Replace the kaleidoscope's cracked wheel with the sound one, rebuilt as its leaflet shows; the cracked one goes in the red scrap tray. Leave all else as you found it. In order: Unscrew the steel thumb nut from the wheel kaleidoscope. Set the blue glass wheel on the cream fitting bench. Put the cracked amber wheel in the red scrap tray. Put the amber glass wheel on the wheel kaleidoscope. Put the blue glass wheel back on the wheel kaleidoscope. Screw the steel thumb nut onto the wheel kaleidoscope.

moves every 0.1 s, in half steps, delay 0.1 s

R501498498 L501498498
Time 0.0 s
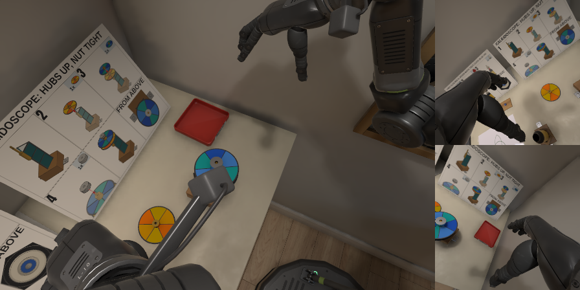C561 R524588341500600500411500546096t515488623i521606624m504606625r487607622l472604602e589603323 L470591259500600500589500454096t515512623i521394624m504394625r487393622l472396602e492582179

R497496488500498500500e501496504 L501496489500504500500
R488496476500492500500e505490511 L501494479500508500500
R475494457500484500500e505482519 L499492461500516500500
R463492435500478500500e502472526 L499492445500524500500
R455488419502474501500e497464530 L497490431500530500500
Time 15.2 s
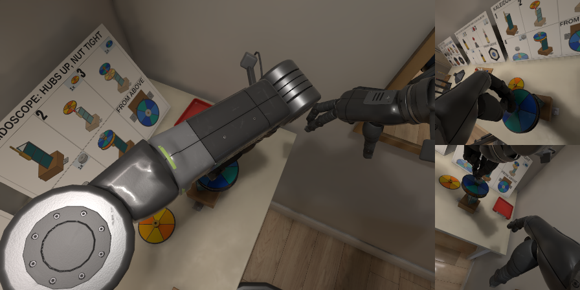C561 R558612316500600500417500556096t515488623i523606624m506606625r490541566l478539560e630617280 L497621307499600500595501530000t508445615i524443625m507439627r490459562l478460556e468563259

L513506503
Lr500500501l501500501
L511504503t506520509i500502500m499504499
L506496500t506524509i500497500m500499499r500500501
L504490499501504498500t505529509i500490500m500494499r500500502l500500502
L504488501501510498500t505530508i501488500m500491499
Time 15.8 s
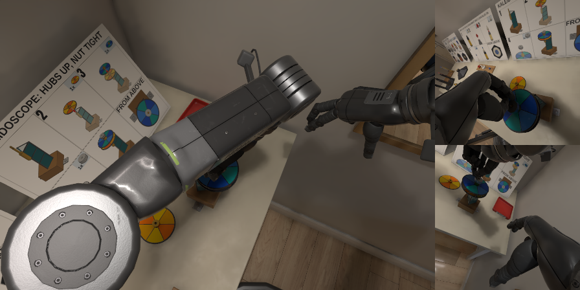C561 R558612316500600500417500556096t515488623i523606624m506606625r490541566l478539560e630616280 L497620307500600501595500531003t513457621i524439626m507438626r490459564l479460558e469562259

L500492498498520500500t503523504i500490500
L501492498500538500500t503523503e483496498
L500494498500558500500t501509501
L501496496500582500500t499500500l500501500e450496488
L501496496500602500500t499496500
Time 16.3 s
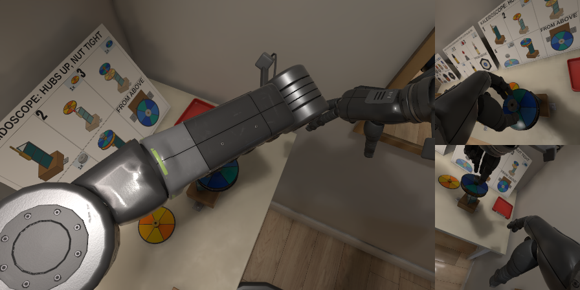C561 R558612316500600500417500556096t515488623i523606624m506606625r490541566l478539560e630616280 L498619308500600500600500490036t515480625i524429626m506430626r490459566l479461560e462560257

L501498498500610500500
L501496498502608500500
L501498498500608500500
L500498498500608500500
L500498498500608500500e418512452
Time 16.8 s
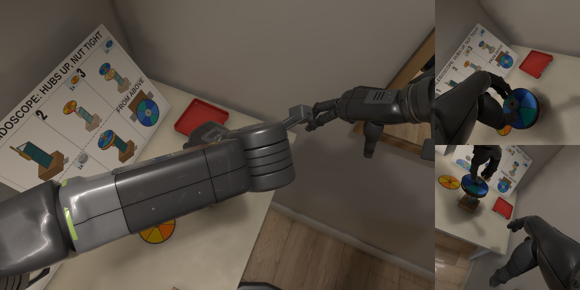C561 R558612316500600500417500556096t515488623i523606624m506606625r490541566l478539560e630616280 L498618308500600500546500411032t515477625i524429626m506430626r490459566l479461560e440560248

L499500496500606498500
L497500497500604498500
L496502499501598498500e447528462
L496504501501592498500
L498504500500586498500
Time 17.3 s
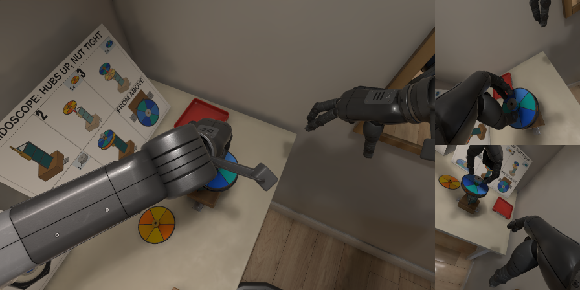C561 R558612316500600500417500556096t515488623i523606624m506606625r490541566l478539560e630616280 L498619308499600500458500409032t515477625i524429626m506430626r490459566l479461560e425565238

L498506499500582498500
L498502499500584498500
L496502499500586500500e513544519
L498504499500592500500
L500504498500600500500e551536547
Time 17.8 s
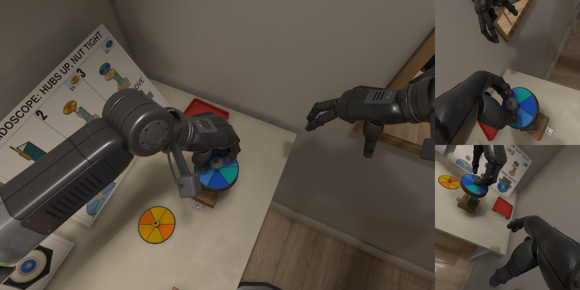C561 R558613316500600500417500556096t515488623i523606624m506606625r490541566l478539560e630617280 L498621308499600500407499464032t515477625i524429626m506430626r490459566l479461560e427577241

L500502500500606500500
L500502500502608500500
L501506498500608500500e601502559
L499506496500608500500
L499504496500594502500
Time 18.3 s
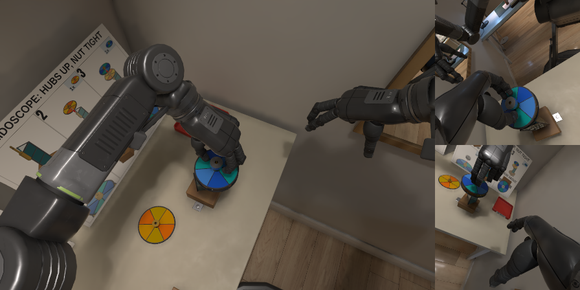C561 R558612316500600500417500556096t515488623i523606624m506606625r490541566l478539560e630616280 L498622308501600500417501556032t515477625i524429626m506430626r490459566l479461560e449580255

L499504496500572502500e586478530
L498500499501542504500
L496498499501518504500
L497500497500504502500
hold
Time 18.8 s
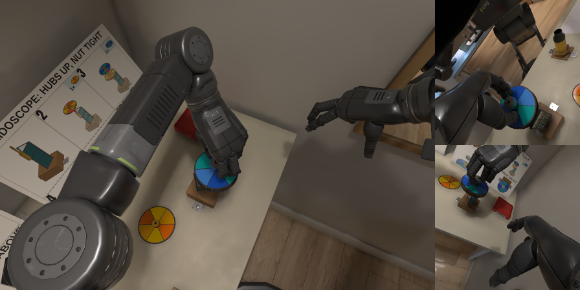C561 R558612316500600500417500556096t515488623i523606624m506606625r490541566l478539560e630616280 L498623308500600500441500581032t515477625i524429626m506430626r490459566l479461560e461577259

Lt500498500i500503500m500503500
Lt500492500i500509500m500508500
L499498496500498500500t500490500i500510500m500506500
Lt501489498i499506499m500506498
Lt502476491i498511495m499512494r500500498l500499498
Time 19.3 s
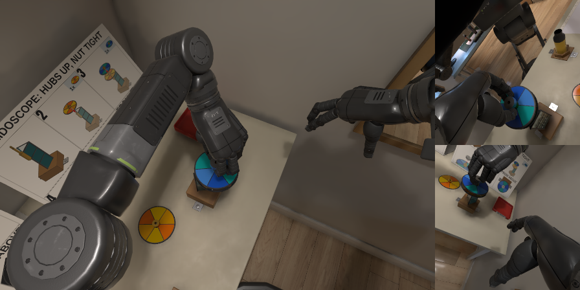C561 R558612316500600500417500556096t515488623i523606624m506606625r490541566l478539560e630616280 L498623308500600500440500580020t515471625i524436626m507436626r490459566l479461560e461577259

Lt505462481i497518492m499519490r500500497l501500497
Lt506458477i497521491m499521489l501499497
L499496496t505465482i497518493m499518491r500500497l501499497
L499496494500494502500t503466483r500500497
L497496495502486501500t504462480i495519492m497520490l500500498
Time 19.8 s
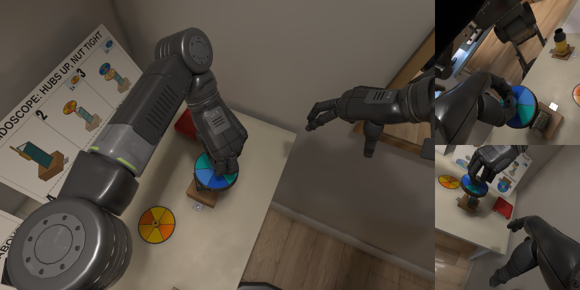C561 R558612316500600500417500556096t515488623i523606624m506606625r490541566l478539560e630616280 L498623308500600500439500579015t516468624i525437625m506438624r490459561l479460555e460577259

L499496494502476500500t505461478i495521491r500500497l500500498
L499496496500466498500l500500498
L499496496500460498500r500499497l500499498e457500486
L501496498500454500500l500499498
L501496498502450500500
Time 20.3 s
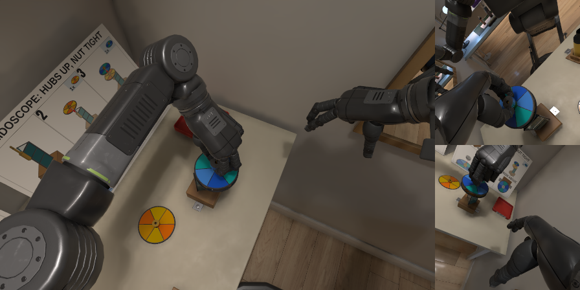C561 R558612316500600500417500556096t515488623i523606624m506606625r490541566l478539560e630616280 L497623308500600500418500557014t510467623i524438625m505437624r491459557l479459552e450578255

L501496498502446500500t512462479m500520490r499499499l500499499
L502494500502446500500e448496472
L502494501502448500500t516462479r499499499
L502494501501462498500
L502494501501482498500
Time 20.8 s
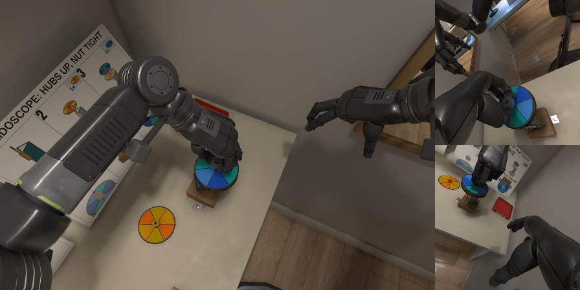C561 R558612316500600500417500556096t515488623i523606624m506606625r490541566l478539560e630616280 L497623308500600500402500518013t513467623i524437625m502440624r490458556l478458551e437578249

Lt509465482i496520492m504514493r500499499
Lt506461478i496524490m503514492
L503496495500498500500t504462480i497522491m502513493
L500496494500482500500t501469485i499519493m501509495
L500496494502460500500t499474489i500516495m502506497e468488479
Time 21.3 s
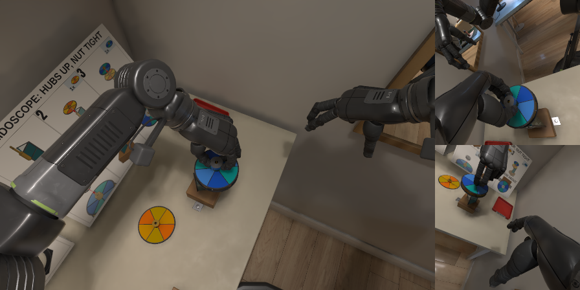C561 R558612317500600500417500556096t515488623i523606624m506606625r490541566l478539560e630616280 L497623308500600500401500511014t519467623i524436625m504442624r490457556l478458551e436578248

L500496494502432501500t498479492i498513496m502504498
L502496493500410502500t498482493i497512496m501504498
L502496493502406500500t500484494i497511496e461440458
L503496495501416498500t501485495m500505498e479420466
L501496498501422498500t503485495i497510497
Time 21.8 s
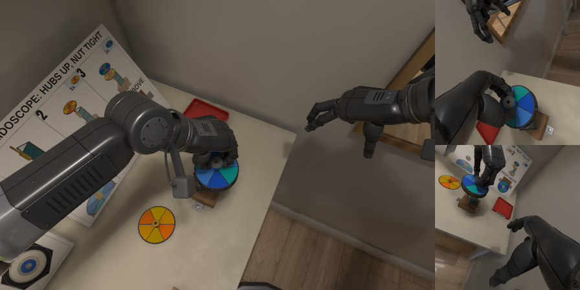C561 R558612316500600500417500556096t515488623i523606624m506606625r490541566l478539560e630616280 L498623308500600500418500443016t513468623i525437625m506438625r490457556l478458551e425566238

L501496498502426500500i497509497m501505498
L501496498502428500500m501504498
L501496498500428500500t504486496i498508497e524458504
L501496498500422500500e519506520
L502496500500410502500e527520532
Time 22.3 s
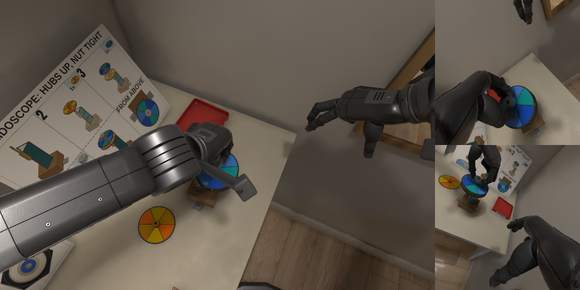C561 R558612316500600500417500556096t515488623i523606624m506606625r490541566l478539560e630616280 L498623307500600499470500405016t513468623i524437625m506438624r490457556l478458551e429554238

L502496500500398502500
L502496500500394502500
L502496500502390501500e589484552
L502496501502390501500
L502496501500388502500
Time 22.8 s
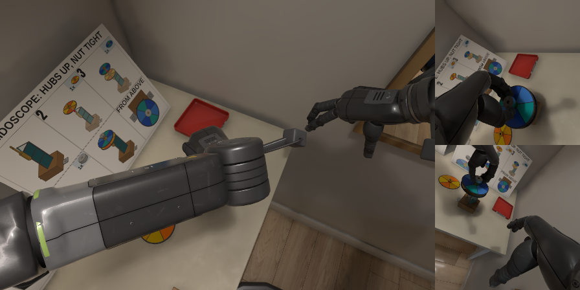C561 R558612316500600500417500556096t515488623i523606624m506606625r490541566l478539560e630616280 L498623307501600500559500420016t513469623i524437624m506438624r490457556l478458551e446553249

L500494502500388502500
L500494502500388502500e581546544
L500496502500390502500e569568538
L500496500500396500500t506487496
L500496500500410500500e562514516
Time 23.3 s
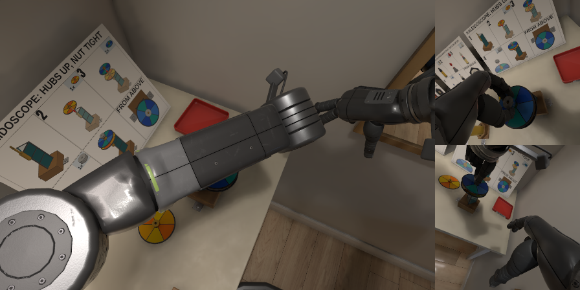C561 R558612316500600500417500556096t515488623i523606624m506606625r490541566l478539560e630616280 L498623308501600501600499504016t513468623i524437625m506437625r490457556l478458551e464565259

L498496500500436502500e554490509
L498494500500470502500
hold
hold
hold
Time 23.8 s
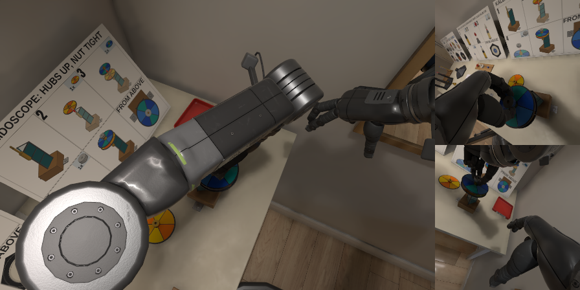C561 R558612316500600500417500556096t515488623i523606624m506606625r490541566l478539560e630616280 L499623308500600500595500532017t515468623i524436625m506437625r490457556l478458551e470564260

L500498498
hold
hold
Li497510497
L500498498
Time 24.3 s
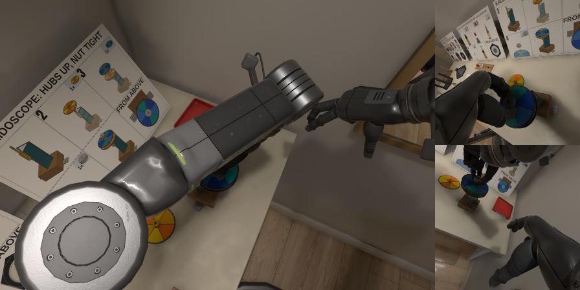C561 R558612316500600500417500556096t515488623i523606624m506606625r490541566l478539560e630616280 L499623308500600500595500532017t515468623i524436625m506437624r490457556l478458551e470564260

hold
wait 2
L498496500t502491497i498507498m500503499
L498494500500504500500t500497500i499502500m500501500
L498494500500518500500t500501500i500499500m500499500
L498496500500536500500t500501500i500499500m500499500e481500497
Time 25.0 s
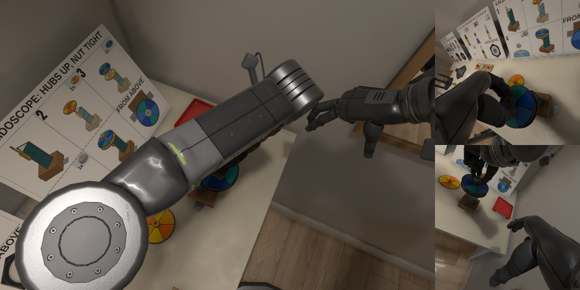C561 R558612316500600500417500556096t515488623i523606624m506606625r490541566l478539560e630616280 L499623308500600500596500530018t515469624i524435625m505437625r490457556l478458551e470563259

L498496499500566500500t500502500i500498500m501498500
L498498499500594500500e432502484
L498496499500608500500
L497498497500610500500i500501500m500501499
L497494497502610500500
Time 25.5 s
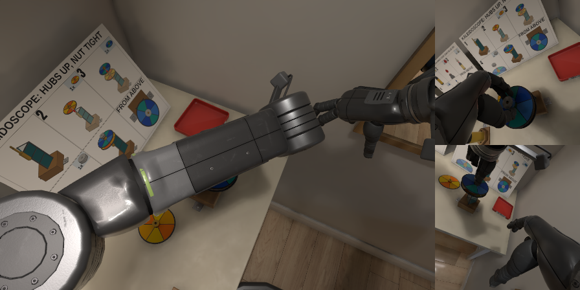C561 R558612316500600500417500556096t515488623i523606624m506606625r490541566l478539560e630617281 L499623308500600500591500459023t515471624i524432625m506434625r490457556l478458551e453562255

L499498494502612500500
L499498494500612500500t500499499e412500452
L497498497500610500500
L495498497500608500500
L495500497500604498500e435520452
